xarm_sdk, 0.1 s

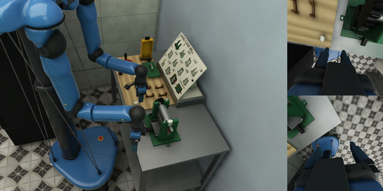R 422 -266 221, 0 0 -100, 0 -100 0, 94. L 400 79 170, 1 1 -100, 39 -92 -1, 40. Base. Camera 477 -899 1253, -4 68 -73, 99 12 6
right.set_servo_cartesian([422.1, -266.1, 221.4, -180.0, 0.0, 0.0])
right.set_gripper_position(850)
left.set_servo_cartesian([399.7, 78.7, 169.6, -179.5, -0.6, 22.8])
left.set_gripper_position(365)
base.move(0.0, 0.0, 0.0)

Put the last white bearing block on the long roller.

right.set_servo_cartesian([422.1, -265.5, 221.6, -180.0, 0.0, 0.0])
left.set_servo_cartesian([393.0, 94.1, 149.3, -179.5, -0.6, 22.8])
base.move(-0.3, 0.6, 0.0)
